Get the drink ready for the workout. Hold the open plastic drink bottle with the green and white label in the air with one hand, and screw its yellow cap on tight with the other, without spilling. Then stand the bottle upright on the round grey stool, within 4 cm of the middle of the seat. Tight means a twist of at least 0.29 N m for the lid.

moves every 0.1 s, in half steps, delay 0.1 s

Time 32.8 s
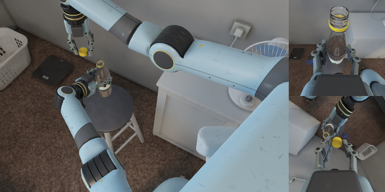C559 R449648390494600496402494483032e519607351 L460695394542548577587503450054e477649285

R543534520
R547542520
R543540516
R529530510
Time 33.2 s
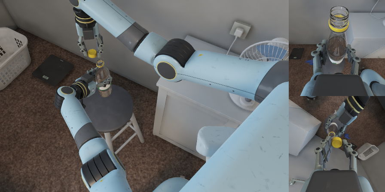C559 R456654394494600496402493483032e523619351 L460695394542548577587503450054e477649285

R514516503
R504506500
hold
hold
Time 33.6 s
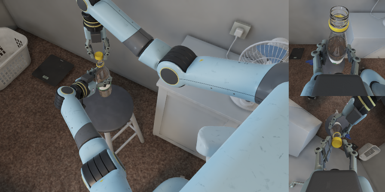C559 R460659395494600496402494483032e525624351 L460695394542548577587503450054e477649285

hold
R502504498496500498500
R500512498490500497500
R500518500486498499500
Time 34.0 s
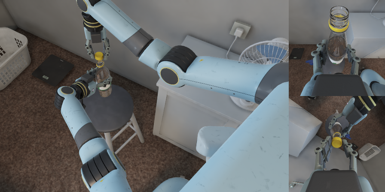C559 R460660395495600495402494483032e525623352 L460695394542548577587503450054e477649285

R500520502486500499500
R502516500488500499500
R502512496492500499500
R502506494498500502500
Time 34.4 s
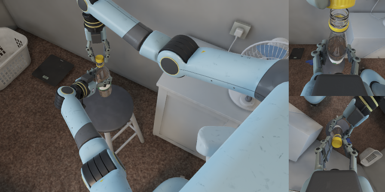C559 R460664396497599486402494483032e525617356 L460695394542548577587503450054e477649285

R501506492504500502500
R500506494510500501500
R500506496514500501500
R500506498514500501500
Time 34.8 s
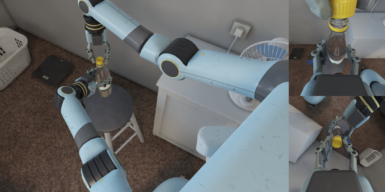C559 R460665395496599487402494483032e526621354 L460695394542548577587503450054e477649285

R500506498514500501500
L500498500
hold
L502496500
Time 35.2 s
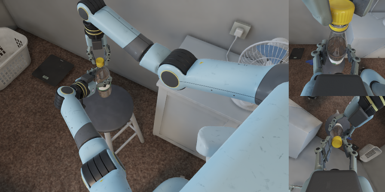C559 R460667395495600496402495483032e526626350 L460695394542548577587503450054e477649285

R502498498500500502500
hold
hold
hold
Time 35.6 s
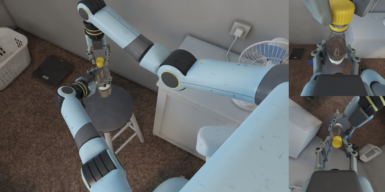C559 R460666395495600496402494483032e526627350 L460695394542548577587503450054e477649285

R500498498498528500500
R500498498496558498500
R500498498496588498500
R500498498496604496500
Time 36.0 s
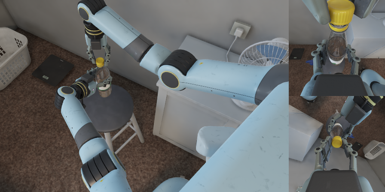C559 R460666395495600496400495508032e526627350 L460695394542548577587503450054e477649285

R500498498495614494500 L500498498500500500500
R500498498493618493500
R502498498493620493500
R502498498493622493500
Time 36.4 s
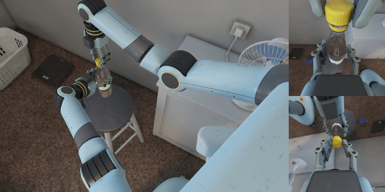C559 R460667395494600497428498569032e526627350 L460695394543548577587502450054e477648285

R502496496493622493500
R502496496491620493500
R502496496491620493500
R502496496491620493500
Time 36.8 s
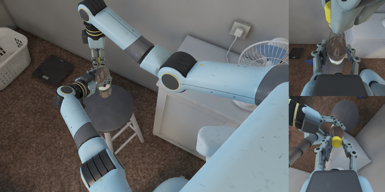C559 R460667395494600498513503599032e526627350 L459695394543548577587502450054e477648285

R502496496490620495500
R500496496492620495500
R500496496492622495500
R500496498492622495500
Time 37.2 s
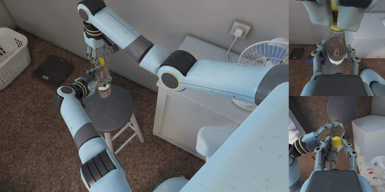C559 R460667395495600497582506557032e526627350 L459695394542548577587503450054e477648285

R502496498492620495500
R502496498494620496500
R502496498494620496500
R502496498495622494500
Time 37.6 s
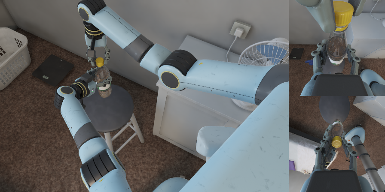C559 R460667395494600497597505477032e526627350 L460695394543548577587502450054e477648285

R502496498493622493500
R502494498493618493500
R502494498493602493500
R502494498495584494500
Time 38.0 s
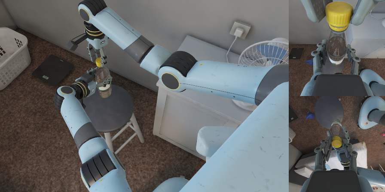C559 R460667395494600497549501413032e526628350 L460695394543548577587502450054e477648285

R502494496494562496500
R502494496496544498500
R502494496496530498500
R502494498496522498500
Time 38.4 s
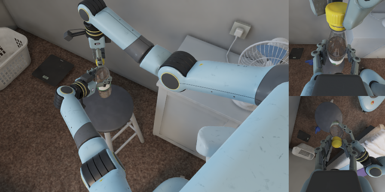C559 R460667395494600497513498401032e526628350 L460695394543548576586502450054e476648285

L502500502502498500507
R502494500498508500500 L500498502
R502494498
hold
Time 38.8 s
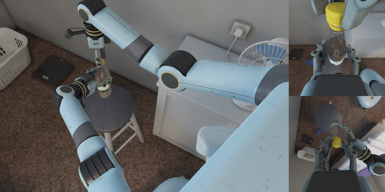C559 R460667395495600497507497400032e526627350 L460695394544548576586502449055e476647285

hold
L500500500
L500500500
hold
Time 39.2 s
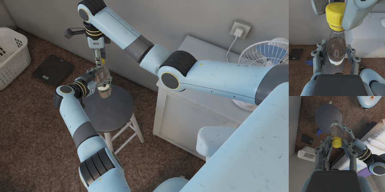C559 R460667395495600497506497400032e526627350 L460695394544548576586502449055e476647285

hold
R502496498498504500523
hold
hold
